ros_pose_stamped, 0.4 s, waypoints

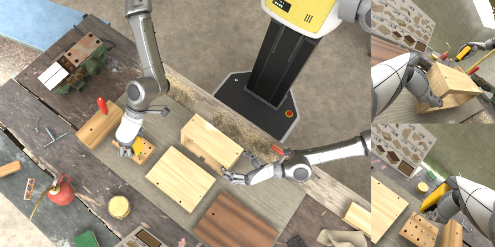R 797 -169 996, 1 2 -100, 100 9 1, 35, tips 14 25 134, 26 76 135, 7 77 135, -11 46 60. L 605 123 911, -4 -95 -32, -100 4 0, 83, tips 10 1 134, 26 -98 136, 7 -99 136, -11 -99 131. Base. Camera 999 182 2055, -33 -23 -92, -61 79 2
right_pose: {position: {x: 0.7968, y: -0.1688, z: 0.9959}, orientation: {x: -0.675, y: -0.738, z: -0.010, w: 0.005}}
right_gripper: {position: 0.0353}
right_thumb: {thumb_x: 0.0144, thumb_y: 0.0249, thumb_z: 0.1337}
right_index: {index_x: 0.0262, index_y: 0.0762, index_z: 0.1355}
right_middle: {middle_x: 0.0069, middle_y: 0.0766, middle_z: 0.1351}
right_ring: {ring_x: -0.0111, ring_y: 0.0463, ring_z: 0.0605}
left_pose: {position: {x: 0.6047, y: 0.1233, z: 0.9106}, orientation: {x: 0.564, y: -0.586, z: 0.404, w: 0.419}}
left_gripper: {position: 0.0834}
left_thumb: {thumb_x: 0.0101, thumb_y: 0.0010, thumb_z: 0.1339}
left_index: {index_x: 0.0258, index_y: -0.0983, index_z: 0.1356}
left_middle: {middle_x: 0.0068, middle_y: -0.0990, middle_z: 0.1356}
left_ring: {ring_x: -0.0110, ring_y: -0.0990, ring_z: 0.1309}
base: {forward: 0.0000, left: 0.0000, turn_left: 0.000}

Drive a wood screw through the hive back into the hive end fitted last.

right_pose: {position: {x: 0.7973, y: -0.1689, z: 0.9910}, orientation: {x: -0.675, y: -0.738, z: -0.009, w: 0.005}}
right_gripper: {position: 0.0208}
right_thumb: {thumb_x: 0.0164, thumb_y: 0.0679, thumb_z: 0.1158}
right_index: {index_x: 0.0233, index_y: 0.0516, index_z: 0.1275}
right_middle: {middle_x: 0.0058, middle_y: 0.0545, middle_z: 0.1267}
right_ring: {ring_x: -0.0111, ring_y: 0.0459, ring_z: 0.0603}
left_pose: {position: {x: 0.6048, y: 0.1235, z: 0.9105}, orientation: {x: 0.562, y: -0.587, z: 0.403, w: 0.420}}
left_gripper: {position: 0.0689}
left_thumb: {thumb_x: 0.0092, thumb_y: -0.0480, thumb_z: 0.1279}
left_index: {index_x: 0.0232, index_y: -0.0709, index_z: 0.1336}
left_middle: {middle_x: 0.0059, middle_y: -0.0830, middle_z: 0.1341}
left_ring: {ring_x: -0.0105, ring_y: -0.0900, ring_z: 0.1310}
